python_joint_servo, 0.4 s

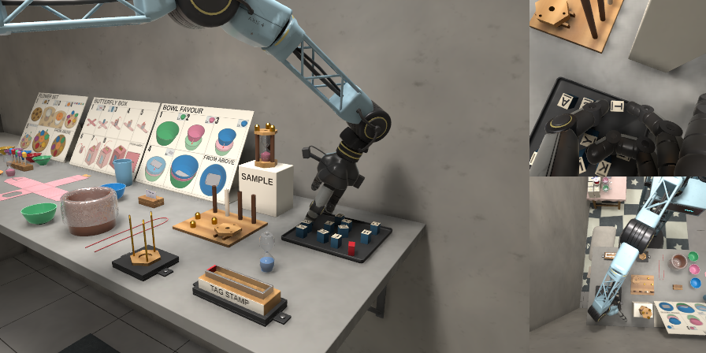R joints 19 78 2 50 19 71 -55, 856 -161 35, -17 41 -90, 89 46 4, 28, tips 0 -27 176, 30 126 156, 0 25 178, -30 -25 119. Torso joints 616. Base. Camera 88 -767 423, 67 69 -29, 71 -70 -1
arm.servo_j([0.326, 1.356, 0.026, 0.873, 0.336, 1.244, -0.967])
arm.gripper.move(0.028)
arm.move_thumb(0.000, -0.027, 0.176)
arm.move_index(0.030, 0.126, 0.156)
arm.move_middle(0.000, 0.025, 0.178)
arm.move_ring(-0.030, -0.025, 0.119)
torso.move(0.616)
base.move(0.000, 0.000, 0.000)

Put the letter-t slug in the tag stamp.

arm.servo_j([0.324, 1.350, 0.027, 0.884, 0.336, 1.239, -0.967])
arm.move_middle(0.000, 0.024, 0.179)
